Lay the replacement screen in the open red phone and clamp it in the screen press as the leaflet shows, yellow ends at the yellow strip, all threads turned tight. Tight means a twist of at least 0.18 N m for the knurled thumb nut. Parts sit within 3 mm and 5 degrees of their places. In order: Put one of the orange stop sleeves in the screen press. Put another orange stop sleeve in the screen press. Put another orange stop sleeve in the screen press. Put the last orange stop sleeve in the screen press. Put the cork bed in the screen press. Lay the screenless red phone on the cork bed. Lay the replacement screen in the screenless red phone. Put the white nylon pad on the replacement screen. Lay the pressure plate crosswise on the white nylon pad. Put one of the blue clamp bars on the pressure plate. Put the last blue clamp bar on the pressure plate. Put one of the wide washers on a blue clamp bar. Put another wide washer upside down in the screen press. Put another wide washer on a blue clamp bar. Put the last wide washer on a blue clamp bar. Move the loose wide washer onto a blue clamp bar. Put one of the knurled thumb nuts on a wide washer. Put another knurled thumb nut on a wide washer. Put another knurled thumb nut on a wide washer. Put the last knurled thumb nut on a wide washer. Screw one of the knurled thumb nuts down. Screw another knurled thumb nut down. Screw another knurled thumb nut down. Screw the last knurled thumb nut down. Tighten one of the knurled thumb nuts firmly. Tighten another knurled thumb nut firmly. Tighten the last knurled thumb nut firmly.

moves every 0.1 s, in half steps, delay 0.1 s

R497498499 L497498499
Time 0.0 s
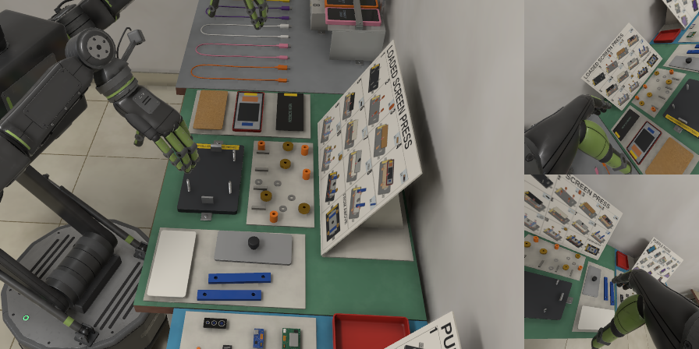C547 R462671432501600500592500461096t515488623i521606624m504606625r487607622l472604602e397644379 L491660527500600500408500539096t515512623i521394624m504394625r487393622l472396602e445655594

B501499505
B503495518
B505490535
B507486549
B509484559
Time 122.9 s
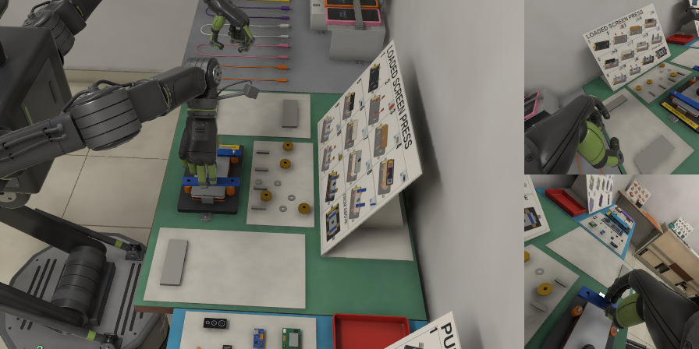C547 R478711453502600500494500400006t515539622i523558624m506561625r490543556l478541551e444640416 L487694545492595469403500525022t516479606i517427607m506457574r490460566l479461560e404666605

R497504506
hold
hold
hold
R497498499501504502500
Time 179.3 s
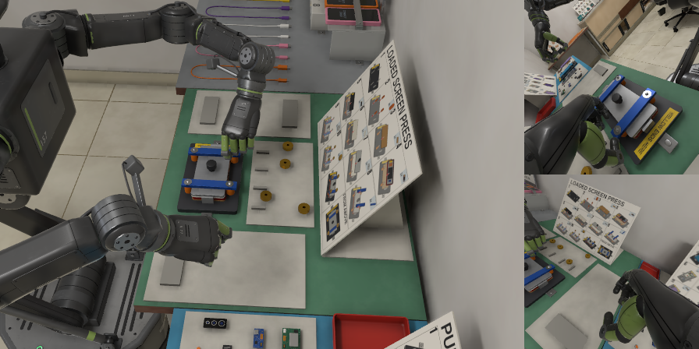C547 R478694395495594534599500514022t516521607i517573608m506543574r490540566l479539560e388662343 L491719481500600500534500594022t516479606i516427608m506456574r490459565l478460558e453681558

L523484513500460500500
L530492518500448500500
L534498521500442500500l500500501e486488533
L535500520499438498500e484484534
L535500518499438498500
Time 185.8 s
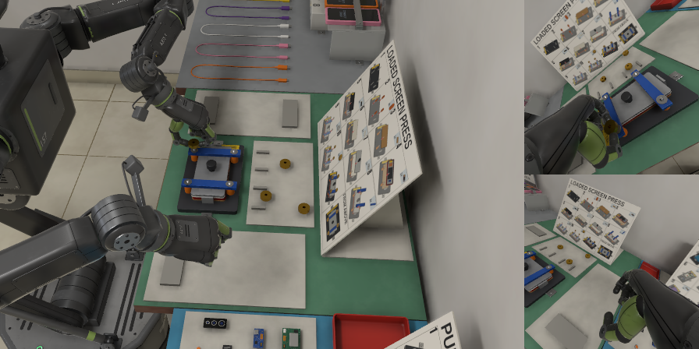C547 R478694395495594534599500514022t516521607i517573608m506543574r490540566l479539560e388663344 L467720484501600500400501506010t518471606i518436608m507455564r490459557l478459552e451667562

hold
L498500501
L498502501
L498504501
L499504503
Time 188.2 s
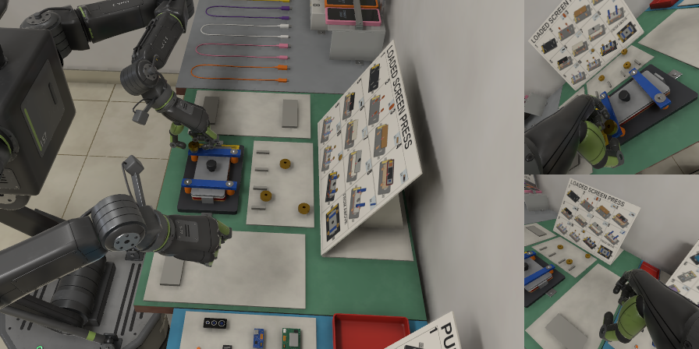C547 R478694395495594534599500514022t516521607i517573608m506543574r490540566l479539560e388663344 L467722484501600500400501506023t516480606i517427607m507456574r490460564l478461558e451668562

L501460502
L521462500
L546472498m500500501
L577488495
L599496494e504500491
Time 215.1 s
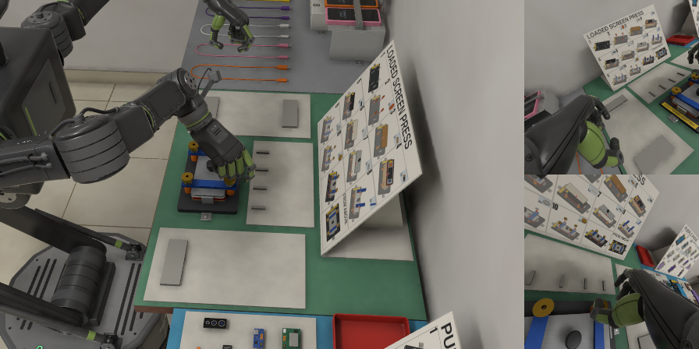C547 R488711456501600501585500447024t552542609i516607616m504555609r489541589l479538569e441641399 L487694545492594468403500524022t516479607i517427608m506456574r490460566l479461559e405672605

Rt497552468i509525484m501576485r494588500l480581509
Rt486532480i506511490l488559486
Rt490512493i503502498m500507495l498518489
Rt497497506i502492508m500475515r501494504l500503497
Rt493489514i502485514m500420513r503446516l503478513
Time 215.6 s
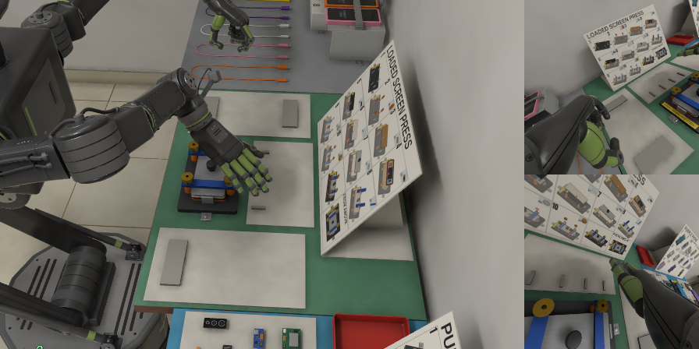C547 R488711456501600501585500447028t559602575i527642598m504647608r483638605l460617591e441641399 L487694545492594468403500524022t516479607i517427608m506456574r490460566l479461559e405672605

Rt485483516i502474519m501397472r506406490l512437507
Rt476482513m501425444r506415450l517422474
Rt481487508m501472450r503456443l513447451
Rt489493502i500492504r501492467l508483462
Rt498498499m500500493
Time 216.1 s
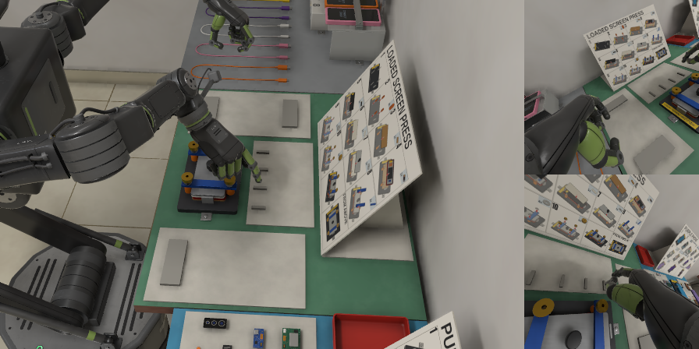C547 R488711456501600501585500447000t534580595i529615619m505539571r490536566l477536563e441641399 L487694545492594468403500524022t516479607i517427608m506456574r490460566l479461559e405672605

Rt500498499m500501495r500501495l501501495
Rm500501496r500502496l500501496 Lt504498501i500497502m500500501
Rt500498500l500501498 Lt526485503i500482508m499501515r500501505l500500502
Rt499499500r500500499l500500499 Lt545466496i503454504m497471546r498491535l500500515
Lt545448482i505444494m497419544r493449554l493477540
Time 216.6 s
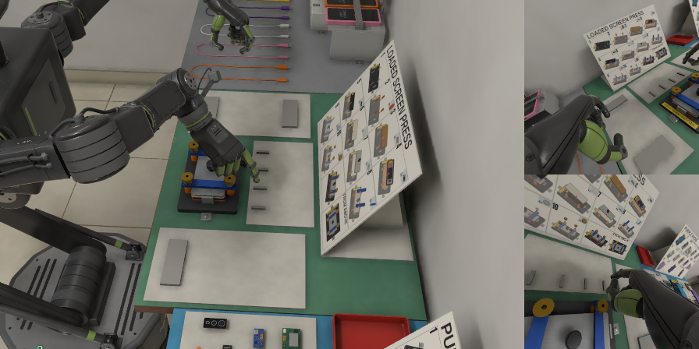C547 R488711456501600501585500447000t533578594i529610621m505540564r490538559l478538555e441641399 L487694545492594468403500524020t532472610i516415614m506458584r490461570l479462561e405672605

Lt523440469i508452482m499399513r493405531l483435536
Lt498448468i508475484m501425485r494412500l481423512
Lt490470480i506490491r499450482l486445489
Lt493490493i503498498m500493495
Lt496504507i502506506m500519511r501506504l498497498
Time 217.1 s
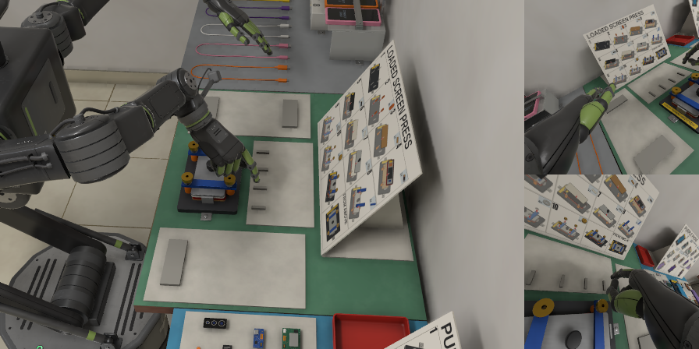C547 R488711456501600501585500447000t532578594i529610621m505540564r490537559l478537554e441641399 L487694545492594468403500524029t562399574i527358598m504353608r482362605l459385592e405672605

Lt492512515i502519517m500576514r503555517l503523512
Lt482517518i502525519m501603476r507595490l514565505
Lt475517513i501520513m501578442r507585450l519576471
Lt480511506r505544443l513550452
Lt489503500i500508504r501508467l507515463
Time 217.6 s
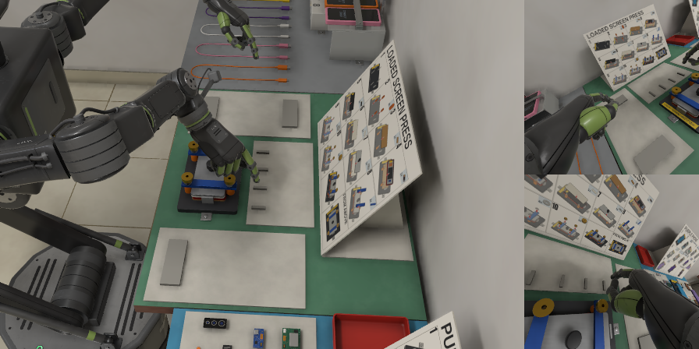C547 R488711456501600501585500447000t532578594i529610621m505540564r490537559l478537554e441641399 L487694545492595468403500524000t539418594i529384618m505460578r490462581l473460582e405672605

Lt498502500m500500493l503500487
Lt500502500r500499494l501499495
R499494498 L499502482504506500500
R499484498 L502510453512516501500t500502500r500499497l500500498
R494478497501494502500 L504520423520528503500t499501500r500499499l500500499
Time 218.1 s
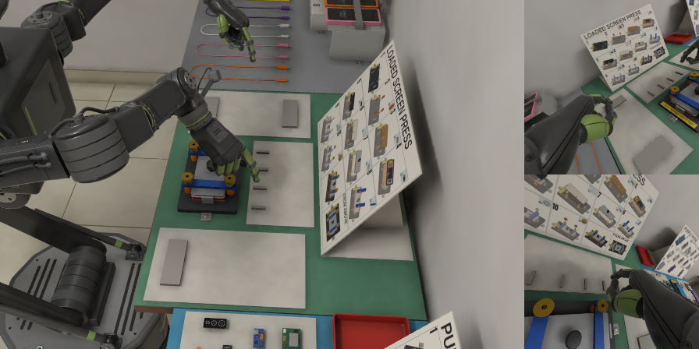C547 R488710456501600501585500447000t532578594i529610621m505540564r490537559l478537554e441641399 L487695543491595471404500528000t533421594i529390621m505460564r490463559l478463555e406672604

R485480492500480504500e487486480 L504526402525536505500e585488455
R476486488499466507500e480488463 L505528391527538504500e592486444
R466492484499454512500 L506528388527538504500e594488434
R463498481500448513500 L504530389527540504500
R461500482499446512500 L505528391527540504500
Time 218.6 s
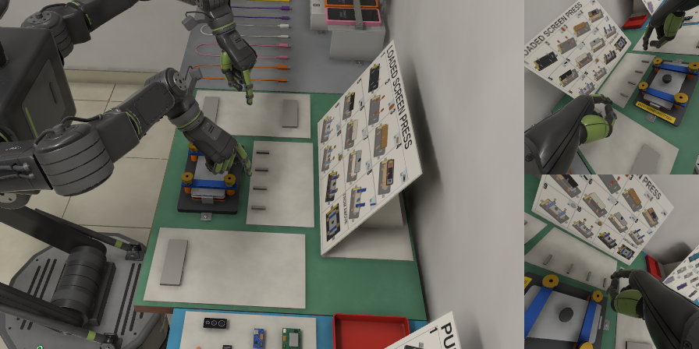C547 R482707453493600499596506474000t532578594i529610621m505540564r490537559l478537554e437638391 L489703516481598499419485557000t532422594i529390621m505460564r490462559l478463554e430669591

R462500484499446512500 L503526403524534503500
R462500484500446513500 L501522422519526501500
R460502485500444513500 L500512450512518501500
R460502485499444512500 L498504479
R460500485499444512500
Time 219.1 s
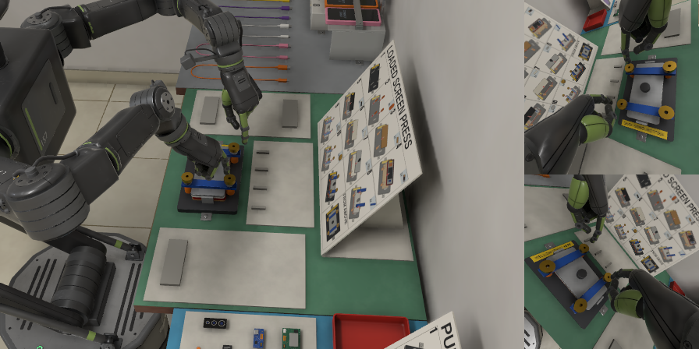C547 R472708449484598492595518526000t532578594i529610621m505540564r490537559l478537554e430643375 L490709496482596522437472572000t532422594i529390621m505460564r490462559l478463554e447668570

R463500486500446513500e481518469
R467502488499452512500
R474500489498462510500
R480500493499474507500
hold
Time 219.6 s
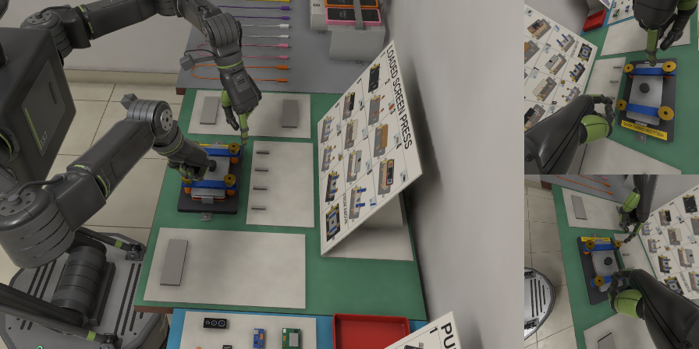C547 R463708445479596483572527564000t532578594i529610621m505540564r490537559l478537554e425649367 L489710496482596521437472572000t532422594i529390621m505460564r490462559l478463554e448668569

R497498499500498500500
R498498501
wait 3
R498500501
hold
hold
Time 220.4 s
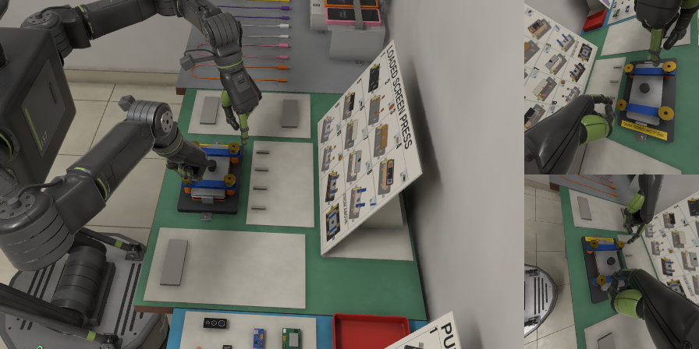C547 R462708445479596483571527565000t532578594i529610621m505540564r490537559l478537554e425649367 L489710496482596521437472572000t532422594i529390621m505460564r490462559l478463554e448668569

R498498501
hold
R498500501
R500510500 L498508501
R500522500 L499520498
R500524500499500498500 L499524498e499506503
R497520499 L496520500
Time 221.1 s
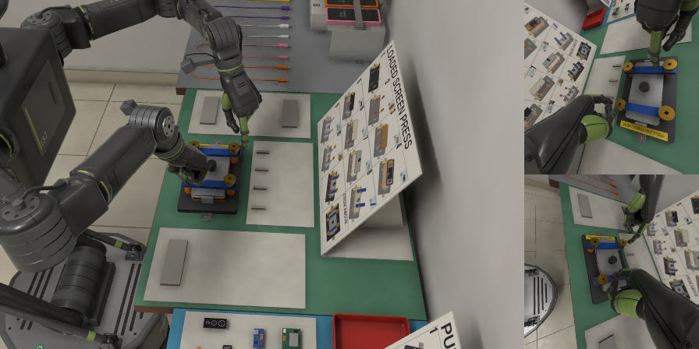C547 R463712445479596483571527565000t532578594i529610621m505540564r490537559l478537554e426650367 L490713496482596521437472572000t532422594i529390621m505460564r490462559l478463554e448669569

R487510500 L488510502
R479502500 L479504500
R479496491 L481498490
R481498481 L481496481
R476498481i500496501 L476496481500502500500
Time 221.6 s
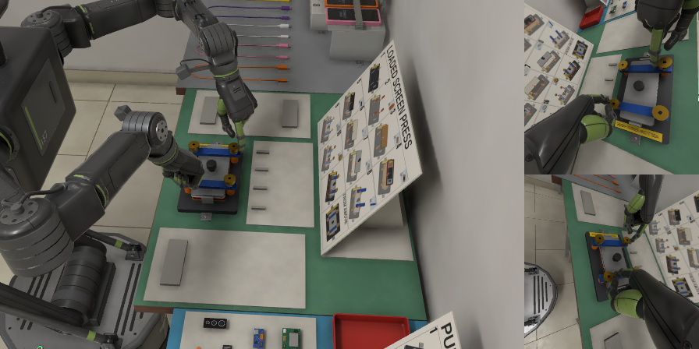C547 R460714444480596482572526565000t532578594i529614620m505540564r490537559l478537554e425651365 L487715495482596521436472572000t532422594i527388621m505460564r490462559l478463554e447670570

R469498489 L468498487i503503501
R467498502i502494502 L466498500
R470498516i503495502 L469498514i502506502
R478498527i503496502 L480498527i501507503
R490498532i504500500e517488523 L494498531i499506502
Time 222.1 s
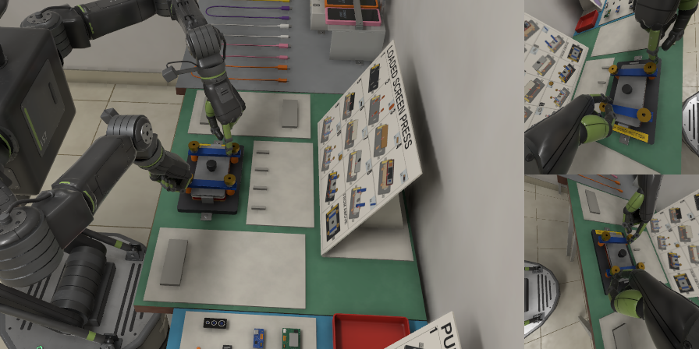C547 R453714443480596483572526564000t532578594i526606623m505540564r490537559l478537554e422651363 L480715494483596521437472572000t532422594i531389621m505460564r490462559l478463554e446670572

R505498531i504502499 L506498528
R516498525i504503499 L515498524
R525498516i502504499 L524498515i498500500e497494504
R530498505i501505499 L524498503i499497499
R528498492i500506498 L524498489i499496499
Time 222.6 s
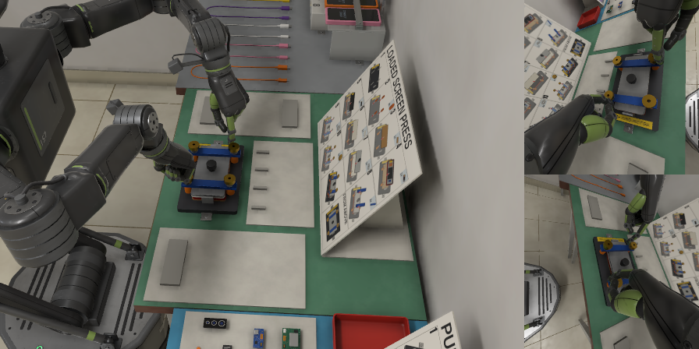C547 R456714449480596482571527565000t532578594i533603623m505540564r490537559l478537554e427649368 L483715500482596521437473572000t532422594i529395623m505460564r490462559l478463554e444670575

R524498481i498507498 L519500481
R513498470i496505498 L508498473i501495498
R501498468 L496496468i502494498
R487498471i496499501 L484496470i503494498
R477498478i495498501 L475496475i504495498
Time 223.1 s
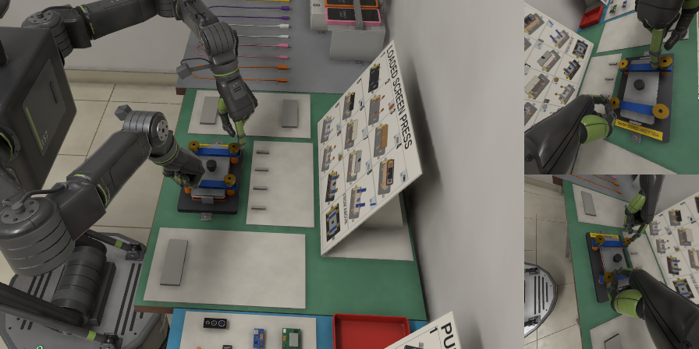C547 R460714444480596483571527565000t532578594i532617618m505540564r490537559l478537554e425651366 L487715495482596521436472572000t532422594i526391622m505460564r490462559l478463554e447670571

R469498489i496497502 L468498487i504499499
R466498500i498494503 L466498500i504502501
R471498513i500494503 L472498515i502501501
R477498526i505492504 L481498524i501502501
R487500534i509491504 L493498529i499503501
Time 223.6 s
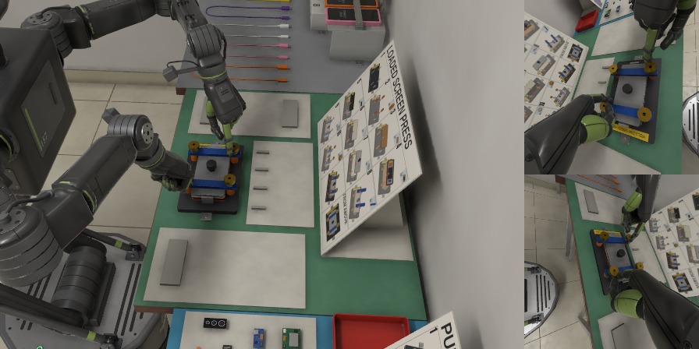C547 R454714443481597483573526563000t532578594i516614619m505540564r490537559l478537554e422651363 L480715494482596521437472572000t532422594i533385619m505460564r490462559l478463554e446670573

R495500537i513492504 L503498530i498504502
R501502536i516495502e522492524 L513498529i497505502
R508502532i518496501 L524498523i496506502
R512504523i519498501 L533498514i493505502
R517504514i520506498 L534500504i490502502
